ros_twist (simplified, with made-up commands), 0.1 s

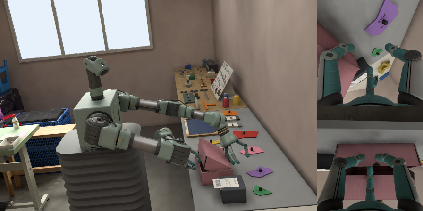R 471 39 70, 63 1 -78, 38 87 32, 32, tips 0 -23 147, 20 11 147, -22 13 148. L 701 2 94, 38 -44 -81, 92 24 30, 80, tips 0 48 147, 41 -26 147, -41 -24 146. Base. Camera 362 -1460 934, -3 95 -32, 99 -1 -11

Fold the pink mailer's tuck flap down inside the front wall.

right_twist: {linear: {x: 0.000, y: 0.000, z: 0.000}, angular: {x: 0.00, y: 0.00, z: 0.00}}
right_gripper: {position: 0.030}
right_thumb: {thumb_x: 0.000, thumb_y: 0.000, thumb_z: 0.000}
right_index: {index_x: 0.000, index_y: 0.000, index_z: 0.000}
right_middle: {middle_x: 0.014, middle_y: -0.006, middle_z: -0.004}
left_twist: {linear: {x: 0.004, y: 0.001, z: 0.120}, angular: {x: 0.00, y: 0.00, z: 0.00}}
left_gripper: {position: 0.084}
left_thumb: {thumb_x: 0.000, thumb_y: 0.000, thumb_z: 0.000}
left_index: {index_x: 0.000, index_y: 0.000, index_z: 0.000}
left_middle: {middle_x: 0.000, middle_y: 0.000, middle_z: 0.000}
cmd_vel: {linear: {x: 0.000, y: 0.000}, angular: {z: 0.00}}
